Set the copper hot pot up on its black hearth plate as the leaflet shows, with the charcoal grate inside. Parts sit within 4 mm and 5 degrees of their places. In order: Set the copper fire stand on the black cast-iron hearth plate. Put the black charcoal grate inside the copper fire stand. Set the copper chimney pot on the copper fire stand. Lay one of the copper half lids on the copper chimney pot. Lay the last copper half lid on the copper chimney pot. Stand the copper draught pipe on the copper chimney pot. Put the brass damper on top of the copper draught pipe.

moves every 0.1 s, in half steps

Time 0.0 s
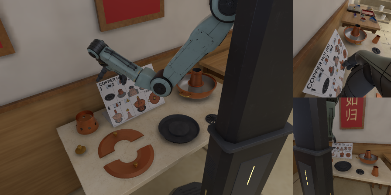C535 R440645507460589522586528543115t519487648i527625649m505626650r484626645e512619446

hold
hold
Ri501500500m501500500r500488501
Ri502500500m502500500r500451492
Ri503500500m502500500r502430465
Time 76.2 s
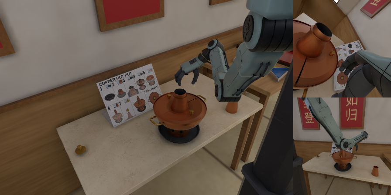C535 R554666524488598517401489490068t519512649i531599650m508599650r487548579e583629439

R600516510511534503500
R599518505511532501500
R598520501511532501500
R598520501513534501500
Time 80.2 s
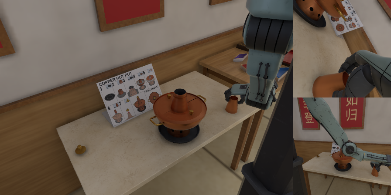C535 R631706525502592540412483544049t519521648i531589650m508589650r487548578e610629428

Rt503536490r500500496
R498500501502500499500t504537490i498481496m499481494r500500497
Rr500500497
R500500500r500501497
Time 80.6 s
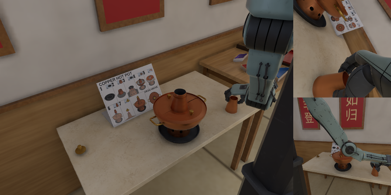C535 R631706525503591540412483544048t519522649i531588650m508589649r487548573e610630428

hold
Rr500501497
R500494500
R500484500r500501497
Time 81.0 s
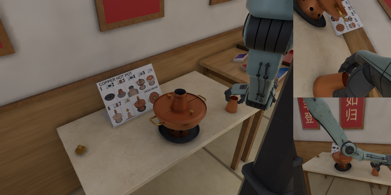C535 R631705525503591540412483544047t519522649i531588650m508587649r487550570e610630427

R495470497
R486456493
R473442491m500485495r500502499
R461432486
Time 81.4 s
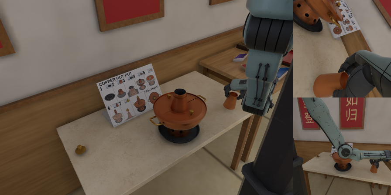C535 R626694524503591541412483544046t520523649i531588650m508586649r487551568e606633423

R454430481
R446426477
R439424475
R435424474
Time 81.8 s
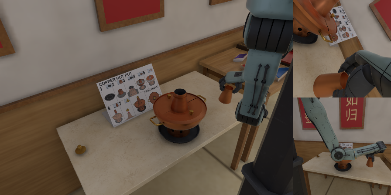C535 R614678518503591541412483544046t520523649i531588650m508586649r487552567e597639414

R433426473
R430426471499498502500
R428428472499494502500
R430432471501492502500
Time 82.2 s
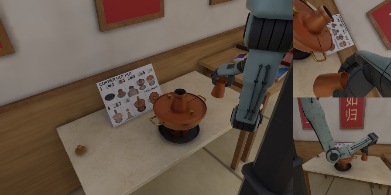C535 R599662512502591540411483542046t520523649i531588650m508586649r487552567e591642409

R430432469501492502500
R425432468498492501500
R423434469498492501500
R425438468499492502500
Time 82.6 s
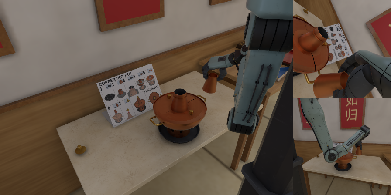C535 R582647504500592540409484537046t520523649i531588650m508586649r487552567e586643406

R425440466499492502500
R422440465499492502500
R418444466499492502500
R416448465499492502500
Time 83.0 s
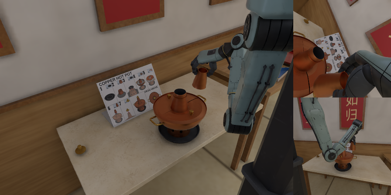C535 R565635496498592539407484533046t520523649i531588650m508586649r487552567e583643406

R415452463498492501500
R415458461498492501500
R412470459499492502500
R417486460
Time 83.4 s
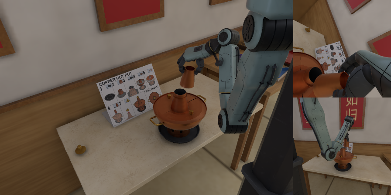C535 R546627487496592538405485528046t520523649i531588650m508586649r487552567e578643407

R429502467501496502500
R453518478
R476526488
R491516496
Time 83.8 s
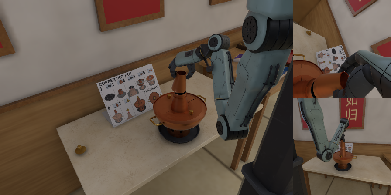C535 R536631483496592538405484527046t520523649i531588650m508586649r487552567e575645400

hold
hold
R499510502493500489500
R497518505489500480500
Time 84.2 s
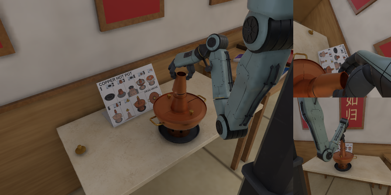C535 R536633483500594535404490527046t520523649i531588650m508586649r487552567e575644401

R495518505492500486500
R498518501496500493500
R499518498
R501516498
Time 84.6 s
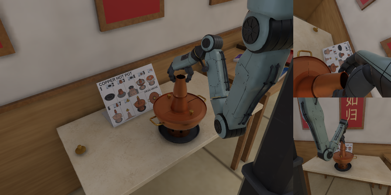C535 R536637484505594533404496528046t520523649i531588650m508586649r487552567e574644402

R502516499
R500516500
hold
R500502500
hold
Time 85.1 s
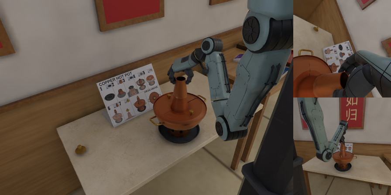C535 R536639484505594533404496528046t519523648i531588650m508586649r487552567e574645400

hold
R500500500
hold
hold
hold
R500498500
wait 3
R500500500t502526494i499486497m500490497
Rt500508499i500496499m500497499
Rt500499500i500501500m500501500
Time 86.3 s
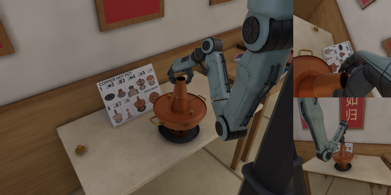C535 R536639484505594533404496528047t519522649i531589650m508587649r487552567e574645400

hold
Ri500501500
Rt501500500m500501500
Rt500497500i500503500m500503500
Rt500493500i499508500m500508500r500498504
Rt500492500i499509500m500509500r500499506
Rt500496500i500505500r500499506
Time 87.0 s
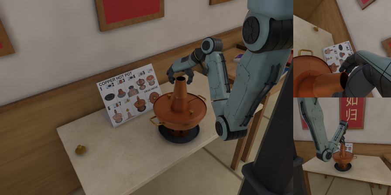C535 R536639484505594533404496528063t519514649i530597650m508596649r487551571e574645400

Rr500499506
Rt500501500r500498505
Rr500498505
hold
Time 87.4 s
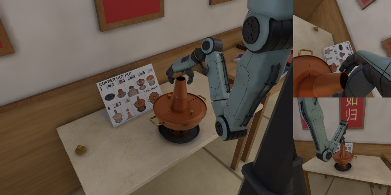C535 R536639484505594533404496528066t519514649i531599650m508598649r487549578e574645400

hold
R500476500
R498454501t500502500i500498500m500499500
R488446501t500505500i500495500m500495500
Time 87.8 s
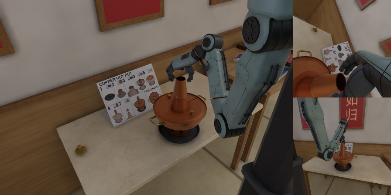C535 R536634484505594533404496528065t519514649i531598650m508598649r487548579e573644404

R471452501498500501500t500509500i500491500m500492500
R442468499498502501500t500511500i500490500m500490500
R414484496496504501500t500511500i500489500m500489500
R400496490493506504500t500502500i500498500m500499500
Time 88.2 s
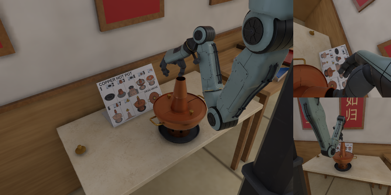C535 R524627483505595531404496529042t519525649i531587650m508587649r487548579e567641412

R395502487490512509500t501513497i499493499m500494498r500500498
R394510483489516511500t500499500i500498500m500498500r500500501
R398516482487518514500t500499500i500501500m500500501r500500501
R400520481485520514500t501509498i500495499m500496499r500500499
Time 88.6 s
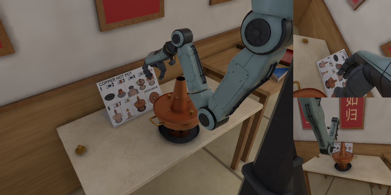C535 R501629479502598522409493541036t520529648i531583650m508584649r487548580e559640412

R399522479484520517500t500499500i500499500m500500501r500501500
R401526477486520516500t500503500m500498500r500501500
R401528477488520516500t500510498i499495499m500494499r500500498
R403530476488520518500t500498501i500501500m500499500r500499501
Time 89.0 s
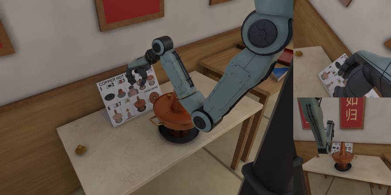C535 R478634474494599510417490555027t520535647i530581649m508581649r487549579e552639410

R405532476489522520500i500502501m500502501
R406534475489522520500r500500502
R406536475489520520500
R406538473489520520500
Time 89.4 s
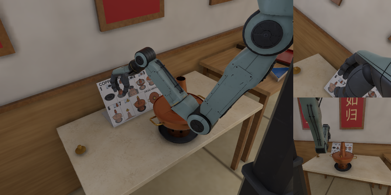C535 R456642468483598503429486569033t520530649i531583650m508583650r487548580e547639406

R406540473491520521500
R408542473493520520500
R410544472493520520500
R410544472493520520500
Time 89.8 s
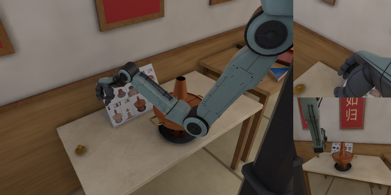C535 R435650462469595499443482580034t520530649i531583650m508583650r487548580e542638403

R412546472493520520500
R411550470496516516500
R411552470499510511500
R412554472500504506500
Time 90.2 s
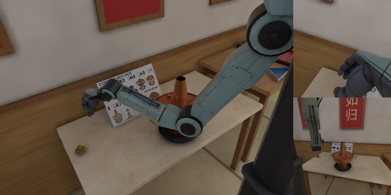C535 R414661456460591500455480587034t520530649i531583650m508583650r487548580e533634400

R414556473
R423556477
R437554480
R459550486
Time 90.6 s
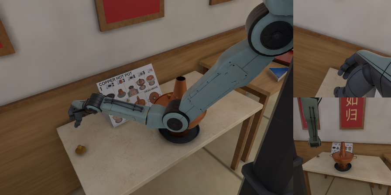C535 R397673450459591500455480587034t520530649i531583650m508583650r487548580e520627401

R480544495
R494528500
hold
hold
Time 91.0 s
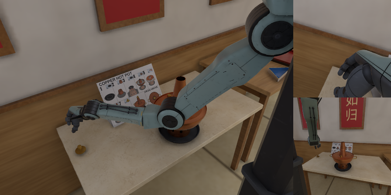C535 R394679449458591500455479587034t520530649i531583650m508583650r487548580e517625401

hold
hold
hold
R501500502
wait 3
R500504500
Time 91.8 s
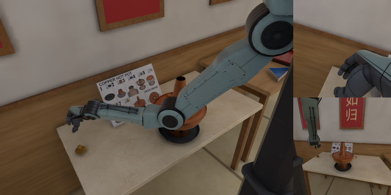C535 R394679450458591500455479587034t520530649i531583650m508583650r487548580e517625401

R500514500e502514499
R500526500e502530499
R502540499e502542499
R500548500e500542500
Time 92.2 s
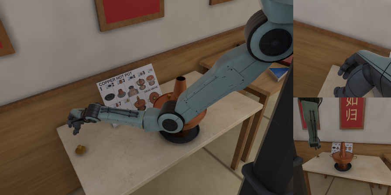C535 R394684450458591500455479587034t520530649i531583650m508583650r487548580e517630401

R500554500e500542500
R500546500e500542500
R500542500e502542499
R500538500e502542499
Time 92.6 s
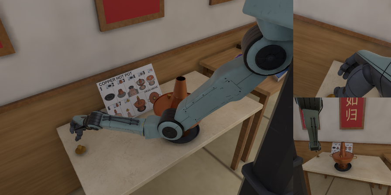C535 R394696449458591500455479587034t520530649i531583650m508583650r487548580e517639401

R500540500e502542499
R500542500e500542500
R500542500e500542500
R500538500e502542499
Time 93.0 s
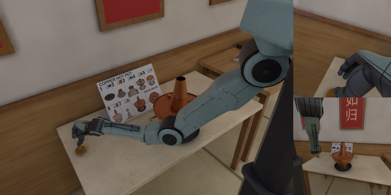C535 R394705449458591500455479587034t520530649i531583650m508583650r487548580e517649401

R500530500e502544499
R500516500e502528499
hold
hold
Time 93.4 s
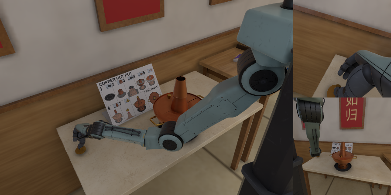C535 R394709450458591500455479587034t520530649i531583650m508583650r487548580e517655401

hold
hold
R501514502501500502500
R501528502
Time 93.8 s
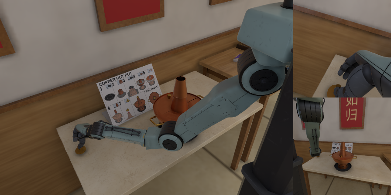C535 R394710450458591500456479587034t520530649i531583650m508583650r487548580e517655401

R501530502
R500524500
R500520500
R500516500
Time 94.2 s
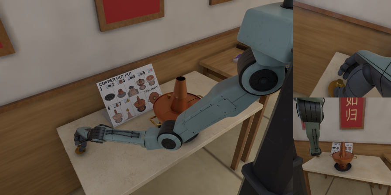C535 R394716450458591500456479587034t520530649i531583650m508583650r487548580e516654401

R500508500
hold
hold
Rt500502500i500497500m500498500
Rt500505500i500494500m500495500
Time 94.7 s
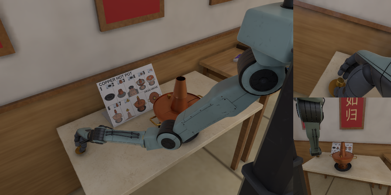C535 R394717450458591500456479587033t520530649i531582650m508583650r487548580e516653401

Rt500505500i500494500m500494500
Rt500505500i500494500m500494500
Rt500504500i500494500m500494500
Rt500504500i500494500m500494500
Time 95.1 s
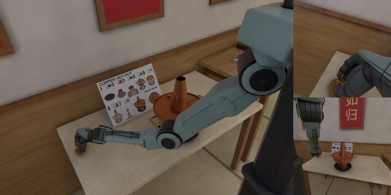C535 R394717450458591500456479587019t520536649i531574650m508575650r487548580e516653401

Rt500501500i500493500m500494500
Rt500499500i500499500m500494500
Ri500500499m500497500
Rt500509498i499494498m500498498r500500499
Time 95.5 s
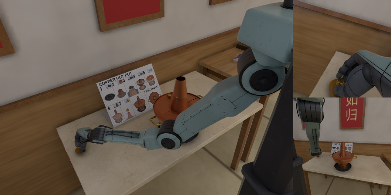C535 R394717450458591500456479587017t520535649i531572651m508569651r487548580e516653401

Rt501515496i499491497m500497497r500500496
Rt501516496m500496497
Rt501514496r500500496
R500498500m499495498r500500497
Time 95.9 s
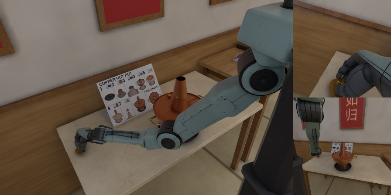C535 R394717450458591500456479587013t520538649i532570650m508569649r487548576e516653401

R500490500r500500497
R502478501r500500497
R513462509r500501497
R524448519
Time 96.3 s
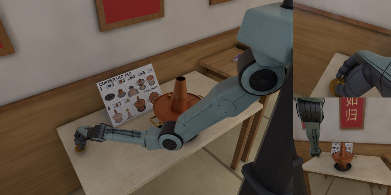C535 R395712451458591501456479587013t519538648i532570650m508569649r487549572e518655401

R539438529t503515496i498491498r500501497
R552432540t503517495i498491497m500494497r500501497
R560432546t503518494i498490496m500493497
R563432549r500501498
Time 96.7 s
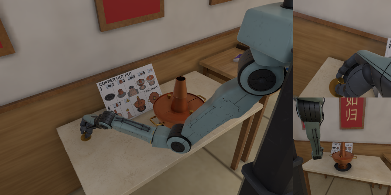C535 R406698458457590500456479587012t519538648i532570650m508569649r487550569e527661403

R565434551r500502499
R567436550i497490497
R568436552
R568438552
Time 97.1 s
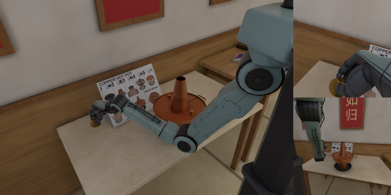C535 R420684469457590500455479587012t519538648i531570650m508569649r487552567e535664406

R568438554500502500500
R568438554499504498500
R570440552499508498500
R570440552499516498500
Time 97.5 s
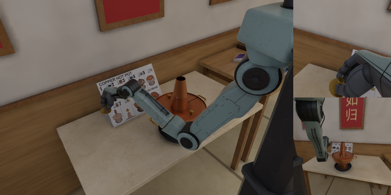C535 R436670481457590502458479588012t519538648i531570650m508569649r487552567e539665410

R570442552499524496500
R570440552499528496500
R570440554499530496500
R570440554499530496500
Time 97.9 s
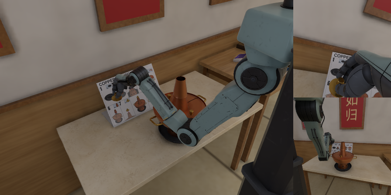C535 R451657492460591509476480595012t519538648i531570650m508569649r487552567e539663415

R570442554499530496500
R570442554499530496500t504518495i498489496
R570442554499532496500
R570442554499532496500
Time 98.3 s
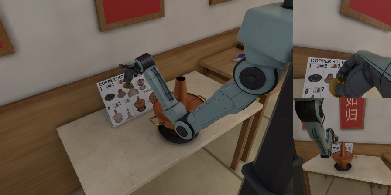C535 R467645504465592517497481598012t520538648i531570650m508569649r487552567e537659422

R565448551499528496500
R560452548499526496500
R547462537499522498500
R534472526499516498500
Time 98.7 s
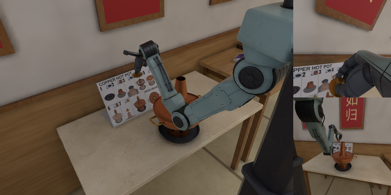C535 R480635514470593522516482597012t520538649i531570650m508569649r487552567e534654430

R518486514
hold
hold
hold
hold
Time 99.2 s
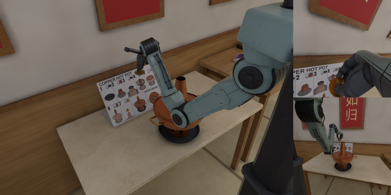C535 R483633515471593523519482597012t520538649i531570650m508569649r487552567e534653431

hold
B494500500
B484500500
B473500500
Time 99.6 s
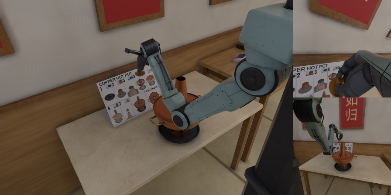C535 R484634512471593522519483597012t520538649i531570650m508569649r487552567e535653428

B464500500
Rm500494498 B456500500
B449500500
B445500500
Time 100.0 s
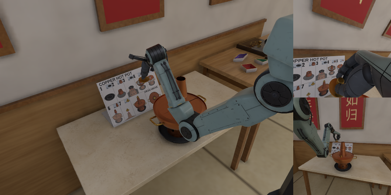C535 R490633492471593523519482597012t520538649i531570650m508569649r487552567e541653411

B444500500
B444500500
B447500500
B452500500
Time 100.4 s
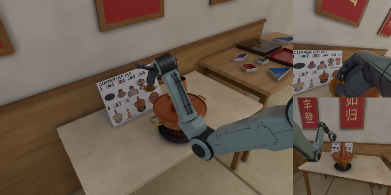C535 R498633468471593523519482597012t520538649i531570650m508569649r487552567e548653387

B459500500
B468500500
B479500500
B490500500
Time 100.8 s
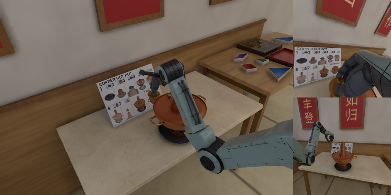C535 R502633456471593523519482597012t520538649i531570650m508569649r487552567e553653373

hold
hold
hold
hold
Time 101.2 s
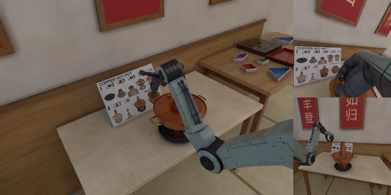C535 R501633457471593523519482597012t520538649i531570650m508569649r487552567e553653373

R514488507500506500500
R528480519500512500500
R542470534498516499500
R555462541498520499500
